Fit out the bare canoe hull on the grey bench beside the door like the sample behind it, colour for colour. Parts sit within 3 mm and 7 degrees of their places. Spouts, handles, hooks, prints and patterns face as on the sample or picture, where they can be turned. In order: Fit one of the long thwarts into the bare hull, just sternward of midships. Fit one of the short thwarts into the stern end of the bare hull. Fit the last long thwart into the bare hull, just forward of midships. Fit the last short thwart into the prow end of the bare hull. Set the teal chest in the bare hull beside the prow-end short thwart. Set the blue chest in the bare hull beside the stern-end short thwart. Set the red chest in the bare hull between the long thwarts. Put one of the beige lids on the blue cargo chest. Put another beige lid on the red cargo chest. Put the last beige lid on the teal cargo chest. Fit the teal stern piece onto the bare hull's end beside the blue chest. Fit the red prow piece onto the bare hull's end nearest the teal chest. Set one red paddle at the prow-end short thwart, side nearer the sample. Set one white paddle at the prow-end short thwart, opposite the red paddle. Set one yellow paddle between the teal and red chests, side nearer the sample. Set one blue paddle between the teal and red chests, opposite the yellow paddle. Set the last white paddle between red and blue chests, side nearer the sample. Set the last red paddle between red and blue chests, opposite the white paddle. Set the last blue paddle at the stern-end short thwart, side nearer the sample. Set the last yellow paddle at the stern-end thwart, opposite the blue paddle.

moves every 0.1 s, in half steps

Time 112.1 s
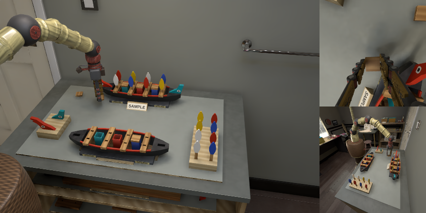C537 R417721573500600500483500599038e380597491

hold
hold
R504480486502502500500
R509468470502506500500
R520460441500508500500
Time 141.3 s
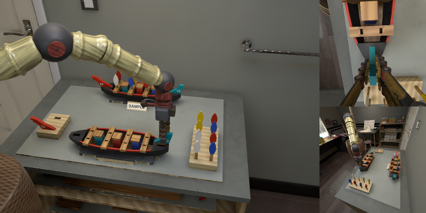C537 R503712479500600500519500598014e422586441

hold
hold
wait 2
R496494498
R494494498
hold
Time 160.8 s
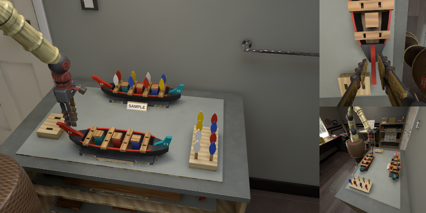C537 R404700498500600500481500402028e366552441

R582444497
R594456497
R598464497
R598468497500500500500
R598474495
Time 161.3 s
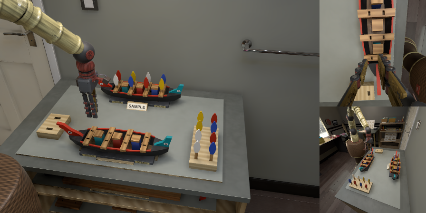C537 R430690498499600500481500402028e375552439

R598478495
R598480495
R600482497
R600486497
R598488497
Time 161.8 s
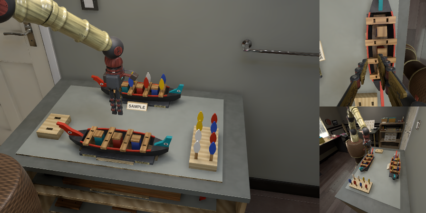C537 R455686498499600500481500402028e389558442

R598490495
R598492495
R594494495
R584496497
R572496498
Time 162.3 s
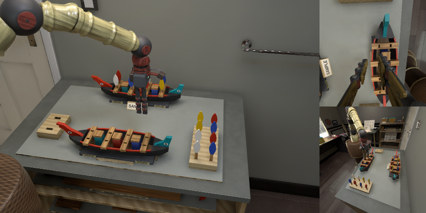C537 R483685497499600500481499402028e404568445

R558500496
R540502497
R522508497
R510506498
hold
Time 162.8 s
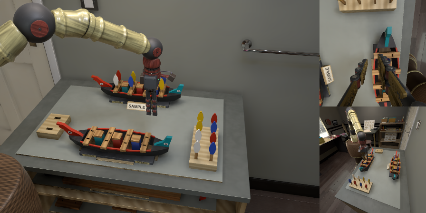C537 R491687497499600500481499402028e411574446

hold
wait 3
R496496498
hold
hold
hold
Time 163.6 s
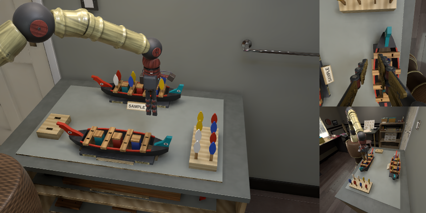C537 R491687497500600500481500402028e410574446

B500498500
B499492500
B498483500
B498475500
B497467500
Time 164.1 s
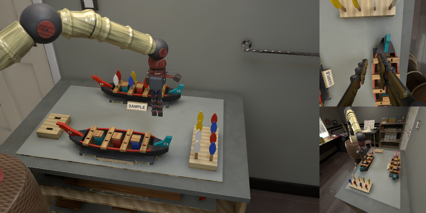C537 R499687495500600500481500402028e417574444

B496461500
B496456500
B496452500
B495449500
B495447501
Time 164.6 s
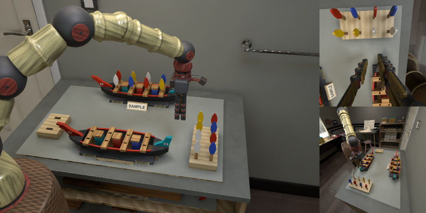C537 R521687489500600500481500402028e440574438

B495447501
B495449500
B495453500
B496457500
B496462500
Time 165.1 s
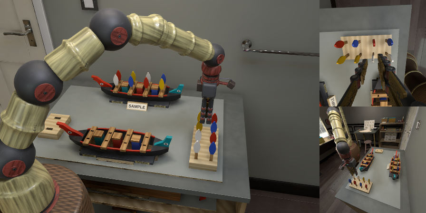C537 R546687483500600500481500402028e465573431

B497468500
B498476500
B499485500
B499493500
hold
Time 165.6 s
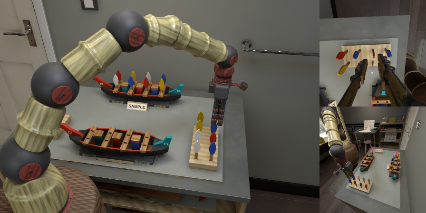C537 R557687480499600500481500402028e476573428

hold
hold
hold
hold
hold
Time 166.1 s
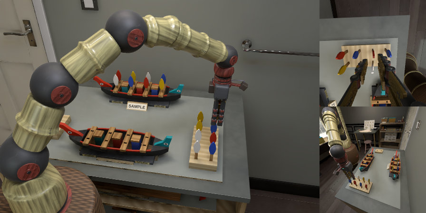C537 R557687480500600500481500402028e477574428

hold
hold
hold
R496508498500500500493
R494520498
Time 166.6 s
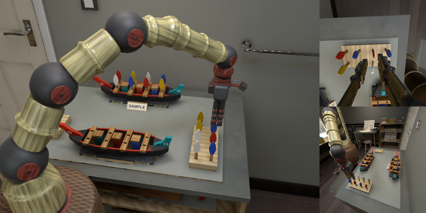C537 R557688480500600500481500402028e477574428

R494536498
R494542498
R496538498
R496526496
R498510496
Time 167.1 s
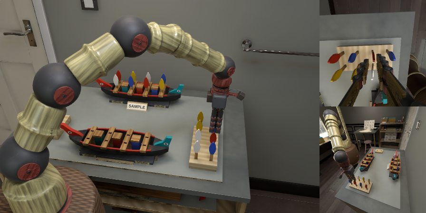C537 R556698479499600500481499402021e479578430

hold
hold
hold
R496510500
R494524500
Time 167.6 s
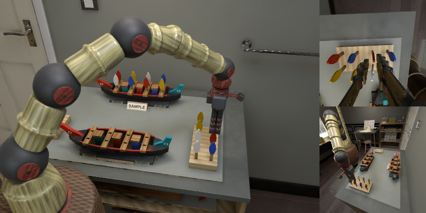C537 R556700480499600500481500402021e479579430

R494536500
R496538500
R496538498
R496534498
R498526498
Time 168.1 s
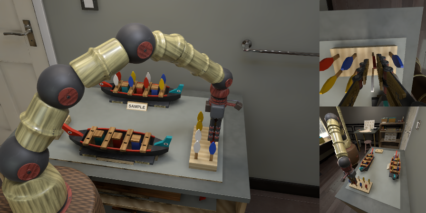C537 R556711480499600500481499402021e482584432

R496518498
R498506498
R498498498
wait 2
R498496498500500500480
hold
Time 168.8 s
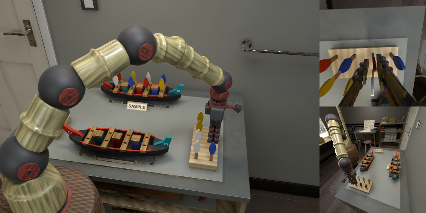C537 R556713480499600500481499402021e482585432

hold
R496496498
hold
hold
R498496498
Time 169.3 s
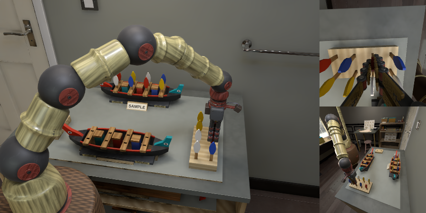C537 R556713480499600500481499402006e482585432

hold
R498494498
R498484498
R498472498
R498466498
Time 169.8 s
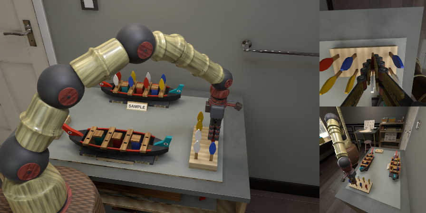C537 R556710480500600500481500402006e482584432

R496462498
R498454498
R498446498
R498448498
R498454498
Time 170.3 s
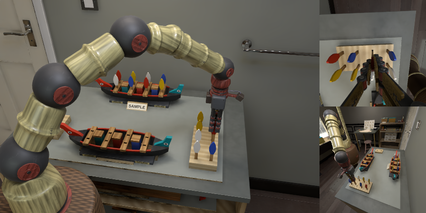C537 R556698480500600500481500402006e479578430

R498464498
R498474498
R498486498
hold
hold
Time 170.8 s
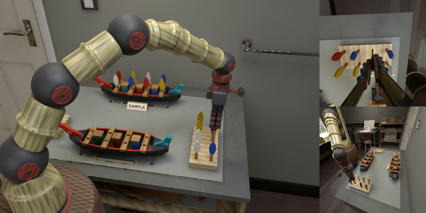C537 R556694480499600500481499402006e478576429

R496476498
R492454500
R484426501
R472410501
R456404505
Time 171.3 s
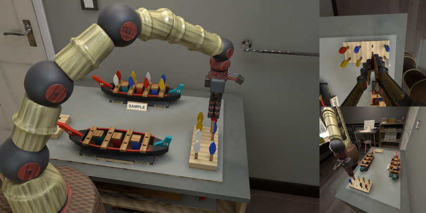C537 R552678480500600500481500402006e472569427

R438414510
R418440513
R404464513
R394484516
R392492516
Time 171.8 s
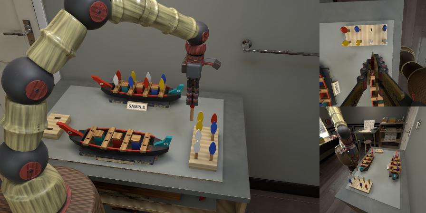C537 R532667484500600500481500402006e456556423

R392498514
R394496516
R392498516
R394496516
R392496514
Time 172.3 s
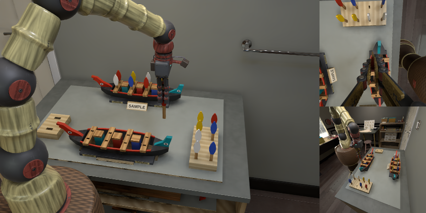C537 R500667488500600500481500402006e440549420

R392496516
R392496516
R394496516
R394496516
R394496516
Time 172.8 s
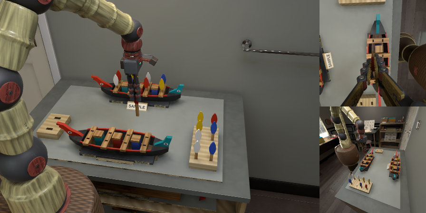C537 R472667493500600500481500402006e427544416

R394496516
R394498516
R394498516
R394498516
R394500516
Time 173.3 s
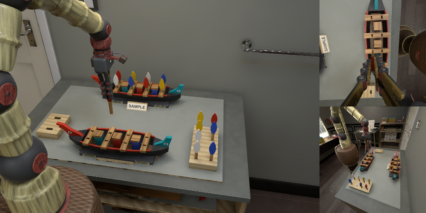C537 R446667497500600500481500402006e417542413

R396508515
R406528515
R418550513
R440568510
R462576505502500500500
